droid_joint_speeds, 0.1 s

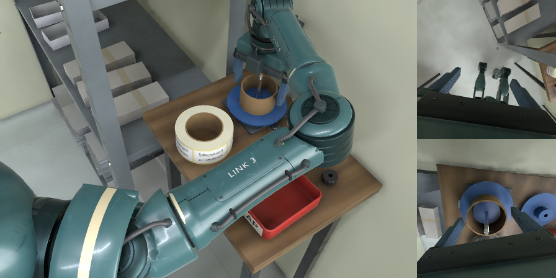R joints 111 53 -112 75 -77 88 -131, 532 -381 69, 1 0 -100, -49 -87 0, 104. L joints 143 35 -111 98 -47 97 -123, 388 152 268, 0 0 -100, 0 -100 0, 110. Torso joints 243. Base. Camera -138 -362 712, 62 9 -78, 15 -99 1

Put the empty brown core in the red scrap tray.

[-0.01, 0.00, 0.00, 0.00, 0.00, -0.01, 0.00, 0.33, 0.00, 0.00, 0.00, 0.00, 0.00, 0.00, 0.00, 0.00, 0.000, 0.000, 0.000, 0.00]
